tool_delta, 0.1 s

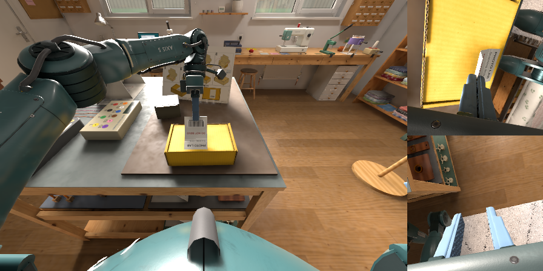R 438 252 130, 1 96 28, 100 0 -2, 33. L -26 255 377, 0 91 -41, 3 -41 -91, 0. Base. Head 0 42. Camera 409, 0 67 74, 100 0 0

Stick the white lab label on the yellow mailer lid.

R500500500 L501481516500500500499 B500500500
